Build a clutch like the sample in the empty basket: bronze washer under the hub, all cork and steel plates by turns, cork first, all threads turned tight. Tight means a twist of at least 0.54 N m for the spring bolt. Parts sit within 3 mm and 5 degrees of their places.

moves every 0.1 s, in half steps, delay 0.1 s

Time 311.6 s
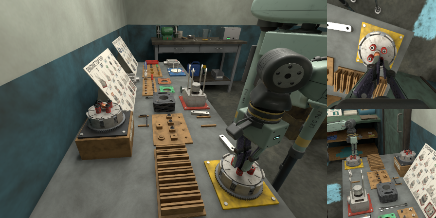C531 R552582320500600500537500407010e639539302

R500500500500496500500
R500498500500460500500e505480506
R503498500500414500500e513456515
R501498502500392500500
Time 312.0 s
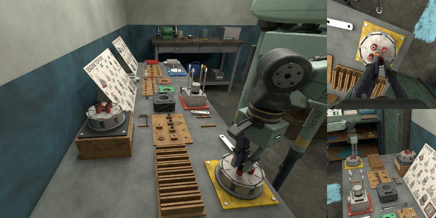C531 R552582320500600500549500413012e639537302

R501498502500384500500e511448519
R500500500500386500500e511444522
R501500502500384500500e507458518
R500500503500386500500e504484507
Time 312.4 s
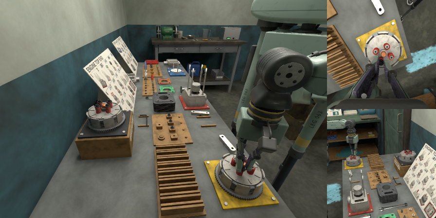C531 R552581320501600500598499479012e641526307

R500500503501386502500e501502502
R498500501498382501500e501496502
R498500501500386500500e499502498
R498500501500384500500e500498500
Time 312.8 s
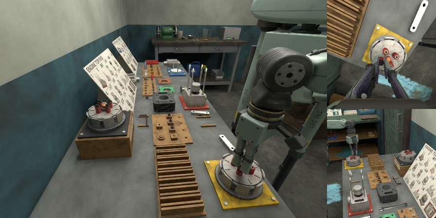C531 R552581321500600500579500561012e642523308

R498500501500384500500e499500498
R500500500500384500500e499502498
R499500498500386500500e498496501
R499500498500382500500e499502498
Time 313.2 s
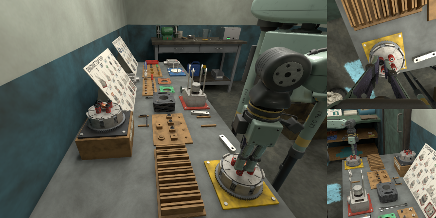C531 R552581321500600500505500600012e641523307

R498500501500386500500e499508496
R497500500500384500500e497504497
R499500498500384500500e497506497
R499500498500384500500e501496502
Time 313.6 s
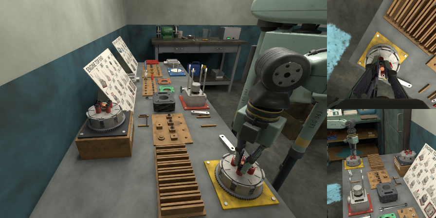C531 R552581321501600500427500568012e641524307

R499500498500384500500e501496502
R499500498500386500500e503498500
R499500498500384500500e503504497
R502500499500382500500
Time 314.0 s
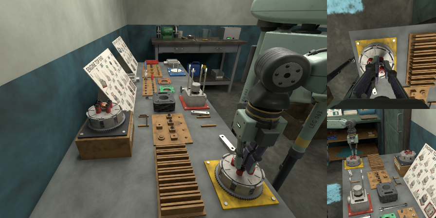C531 R552581320501600500401501488012e641523307

R502502499500388500500e506474513
R502502499500426500500e504488507
R500502500500470500500
R500500500
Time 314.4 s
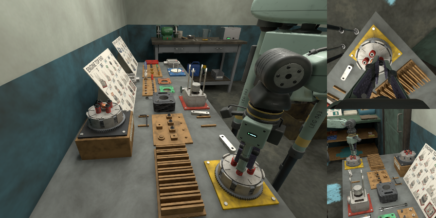C531 R552582320500600500436501423012e641520309

hold
R500500500500500500488
hold
hold
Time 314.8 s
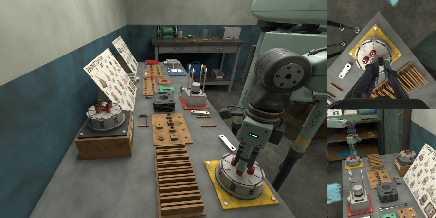C531 R552582320501600500439501421011e641520309

hold
R500500500
hold
R500500500500504500500
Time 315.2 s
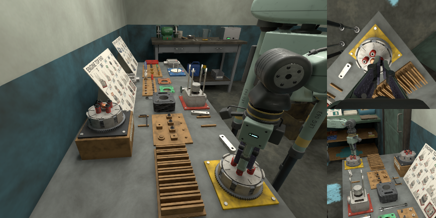C531 R552582320501600500439501421005e641520309

R500500500500540500500
R500498500500586500500
R498498501500610500500
R498500501500614500500e493548480
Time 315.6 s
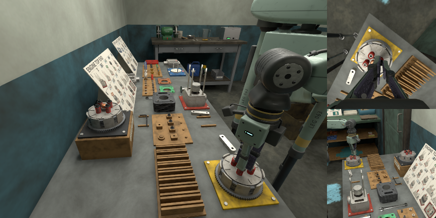C531 R552582320501600500417501444005e641525307

R498498501500616500500
R501498502500616500500e490544485
R501500502500614500500e499514496
R501498502500618500500e501496502
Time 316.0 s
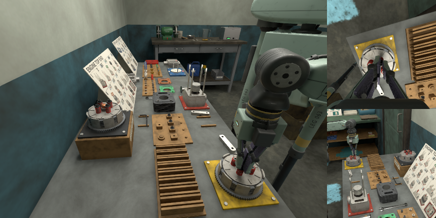C531 R552582321500600500403500526005e639536303

R501498502500614500500e501494502
R501500502500616500500e500500500
R501500502500618500500e501498502
R503498500500616500500e501500502
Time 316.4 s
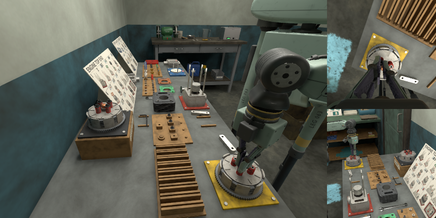C531 R552582321500600500458500591005e639536303

R502500499500616500500e503502500
R502500499500616500500e500502500
R502500499500616500500e500502500
R502500499500616500500e503492503
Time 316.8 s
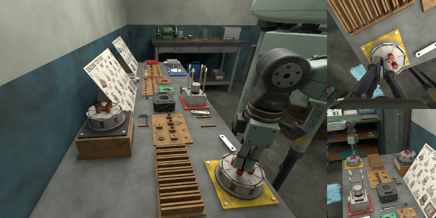C531 R552582321500600500543500590005e639536303

R502500499500614500500e500502500
R502500499500618500500e501498502
R502500499500616500500e500502500
R502500499500614500500e501498502
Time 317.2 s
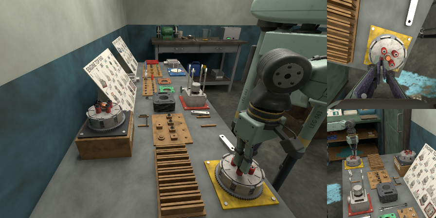C531 R552582321500600500597500525005e640536303

R499500498500614500500e499504498
R499500498500616500500e500498500
R499500498500618500500e499502498
R500500500500610500500e500498500
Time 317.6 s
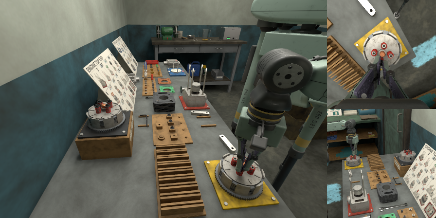C531 R552582320500600500581500441005e640536303

R500500500500574500500e504486505
R500500500500530500500
hold
hold
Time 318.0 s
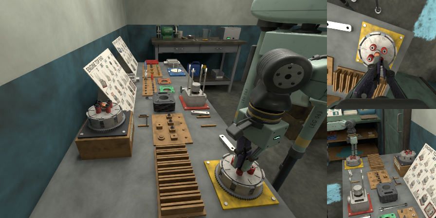C531 R552582320500600500538500407005e640534303

R500500500500500500510
R500500500500500500506
hold
hold
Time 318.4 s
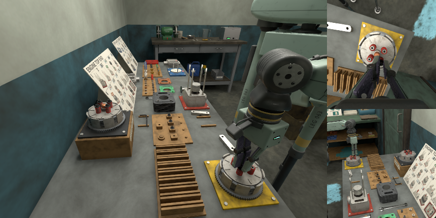C531 R552582320500600500537500407011e640535303

R500500500500496500500
R500498500500460500500
R501496502500414500500e507460515
R503498500500390500500e511444522
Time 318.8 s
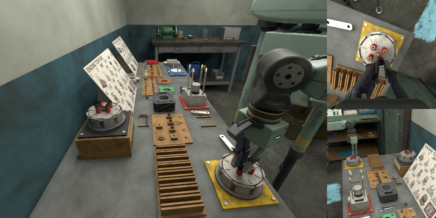C531 R552582320500600500548500412012e640534304

R503500500500386500500
R501500502500384500500e505474512
R501500502500384500500e502484509
R498498501500384500500e503498500
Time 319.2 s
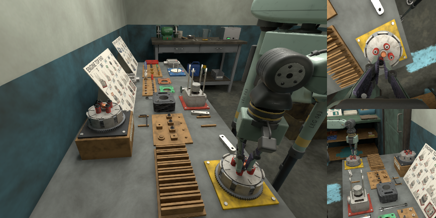C531 R553581320501600500598499478012e642524307

R498498501500384500500e499500498
R498500501500384500500e500498500
R500502503500386500500e499504498
R498500501500386500500e501496502
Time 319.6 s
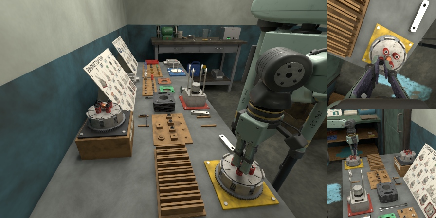C531 R552581321501600500579500561012e642523308

R498500501500384500500e499500498
R500500500500384500500e498512494
R499500498500384500500e499502498
R497500500500384500500e496502498
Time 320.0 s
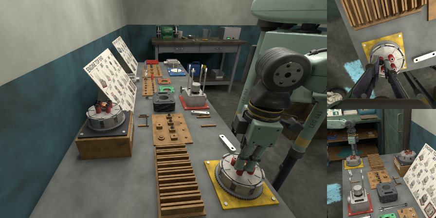C531 R552581321500600500505500600012e641524307

R498500501500384500500e498496501
R499500498500384500500e499502498
R499500498500384500500e499502498
R499500498500382500500e500500500
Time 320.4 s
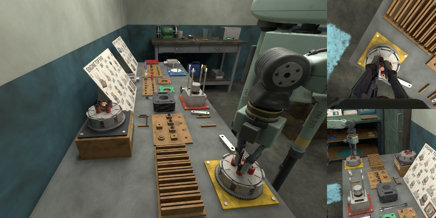C531 R552581321501600500427500568012e641524307

R499500498500384500500e499504498
R500500497500384500500e501496502
R500500497500384500500e502502499
R500500500500386500500
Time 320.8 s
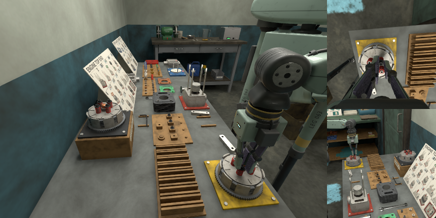C531 R552581320501600500401501486012e641524307

R500502500500390500500
R502502499500424500500
R502502499500468500500
R500500500
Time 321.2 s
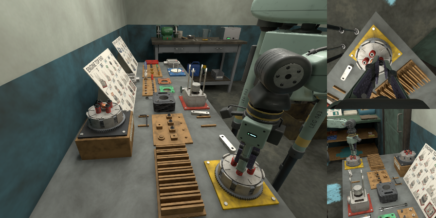C531 R552582320501600500437501422012e641519310

hold
hold
hold
R500500500500500500488
hold
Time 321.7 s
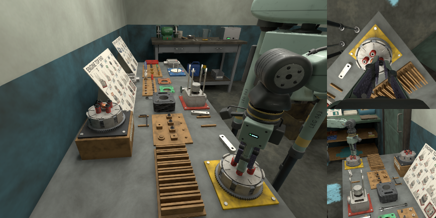C531 R552582320501600500439501421012e641518310

hold
hold
hold
hold
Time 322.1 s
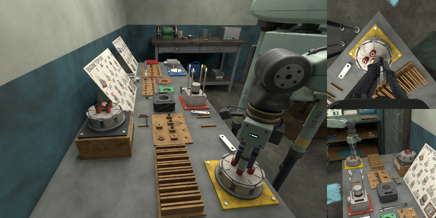C531 R552582320501600500439501421005e641518310

R500500500500518500500
R500500500500558500500
R498500501500592500500
R498500501500604500500
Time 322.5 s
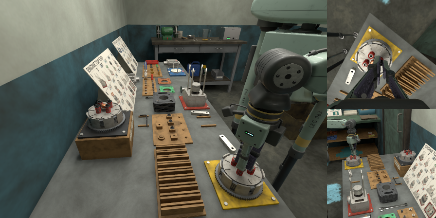C531 R552582320500600500418500442005e641522308

R498500501500606500500e492546481
R500500500500606500500
R501500502500608500500
R501500502500608500500e493524492
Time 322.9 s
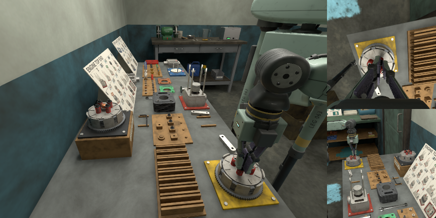C531 R552582320500600500402500519005e639533304

R501500502500606500500e497502500
R501500502500606500500e503492503
R501500502500606500500e503492503
R501500502500606500500e499506498
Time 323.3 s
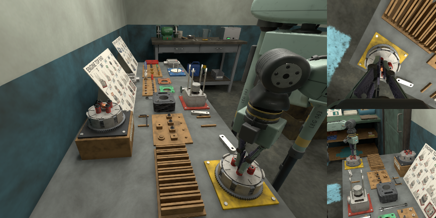C531 R552582321500600500446500584005e639536303

R502500499500608500500e500502500
R502500499499606498500e499502498
R502500499499606498500e503496500
R502500499500606500500e500502500
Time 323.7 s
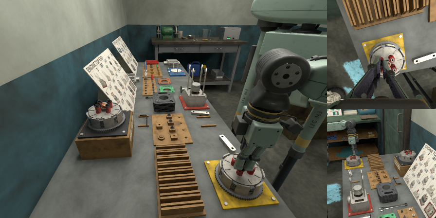C531 R552582321500600500523500597005e639536303

R502500499500606500500e504496502
R502500499500606500500e501498502
R502500499500608500500e503494503
R500500500500608500500e500508497
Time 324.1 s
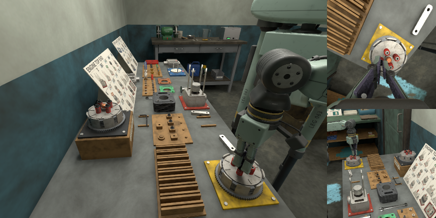C531 R552582321500600500586500551005e639536303

R499500498500608500500e502500499
R499500498500608500500e499504498
R500500497500608500500e504496502
R499500498500606500500e502502499
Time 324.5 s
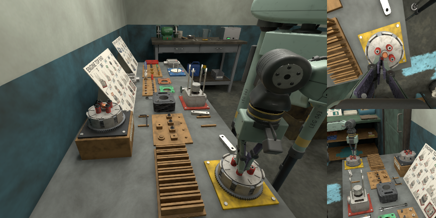C531 R552582320501600500596500472005e639536303

R500500500500590500500e500500500
R500500500500548500500
hold
hold
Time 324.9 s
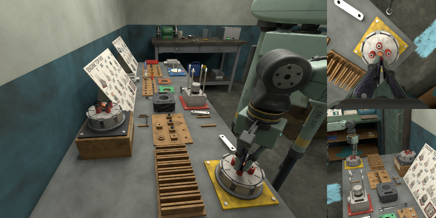C531 R552582320501600500570500428005e639536303

R500500500500500500514
hold
hold
hold
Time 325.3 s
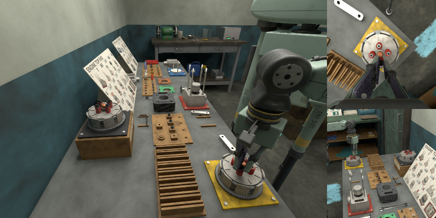C531 R552582320501600500570500428014e639536303

hold
hold
R498500501
R490486519e486482499
R477472541500498500500e468466496
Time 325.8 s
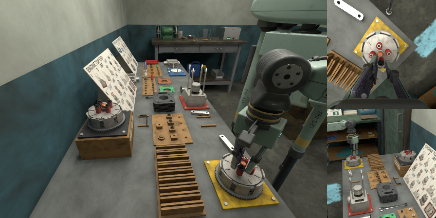C531 R552582321501600500570500428020e639536303

R464474563500466500500e451446498
R454488579500424500500e440426504
R449496588500402500500e430412513
R449500588501398502500e425416520
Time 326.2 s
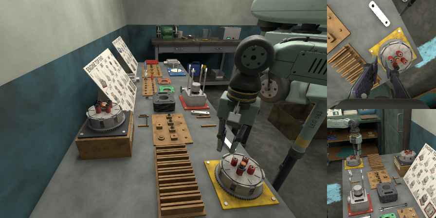C531 R543577335501600499591499459020e629525303

R450504583501402502500e418450509
R449510578501404502500e404494493
R447514577501404502500e389532482
R445518577501402502500e383540487
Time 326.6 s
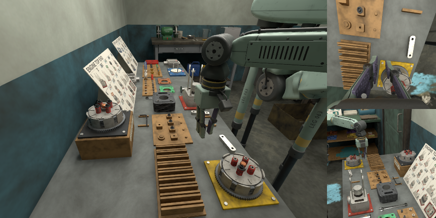C531 R532579353501600499595500530020e610513304

R445522574501402502500e383546495
R443526575501400502500e383546505
R445528571501398502500e394532517
R448526568501398502500e406516528
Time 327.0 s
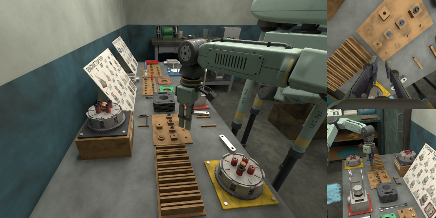C531 R520584369501600500550500587020e584523303

R451524563500410500500e418502534
R458520552500436500500e433514526
R472512535501462502500e453526516
R487506516501482502500e480518504
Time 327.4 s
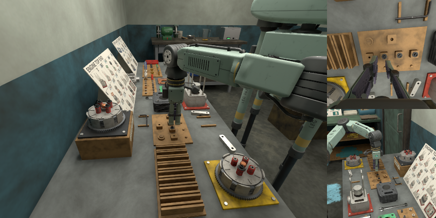C531 R510589382501600500494500600020e565525309

hold
hold
hold
R501518502500502503500
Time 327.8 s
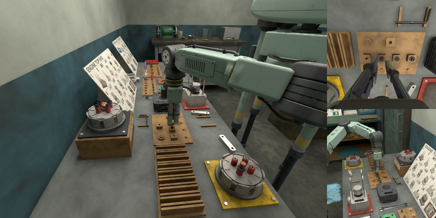C531 R509589383501600500489500599020e562527310

R501534504
R500536503
R500528503
R500516500
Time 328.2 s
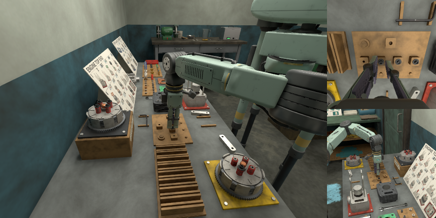C531 R509595383500600500490500600020e561530310

hold
hold
R500500500
R500500500500500500480
hold
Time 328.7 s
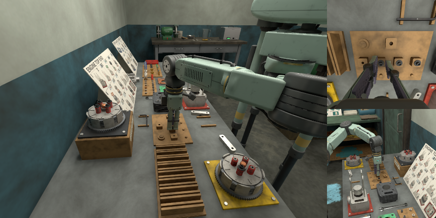C531 R509597383499600500490500600020e561531309

hold
hold
hold
hold
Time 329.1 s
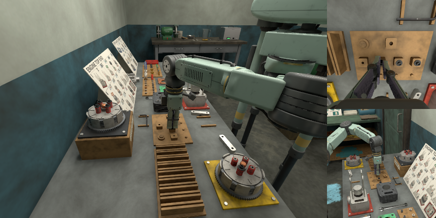C531 R509597383500600500490500600005e561531309

hold
R500492500
R500480500
R500470500
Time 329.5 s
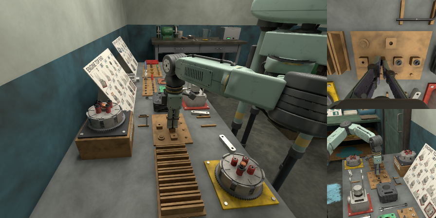C531 R509596383499600500490500600005e561531309

R503460497500498500500
R514440485500480500500e529464496
R528428468500458500500e553454488
R548444448502428499500e573484471
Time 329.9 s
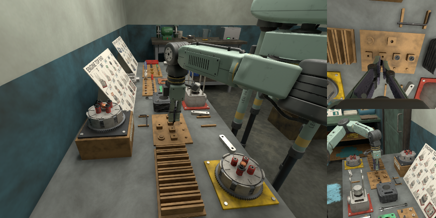C531 R511585381499600500480500598005e564526309

R562472431502404499500e594498462
R568486423500396497500e615482468
R571486420500392497500e618492472
R570486422500392497500e618506478
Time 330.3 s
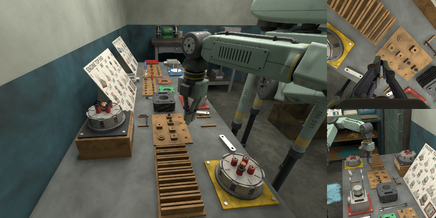C531 R524578366499600500421499561005e585522303

R570486422500392497500
R568486423500392497500
R570484422500390500500
R568486423500396500500
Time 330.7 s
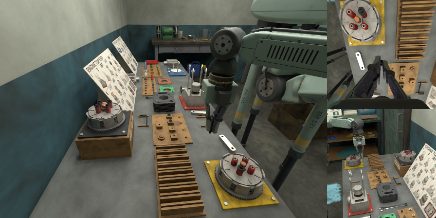C531 R540574350500600500401500484005e613521301

R567488427500400497500
R559496436500420497500e595482540
R548508445499446498500e574494534
R539520456500472500500e556510523
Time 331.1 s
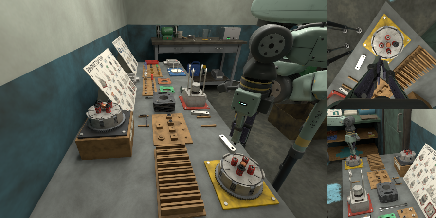C531 R553573335500600500432500427005e638517309

R531526465500490500500e542522512
R517518480
hold
hold
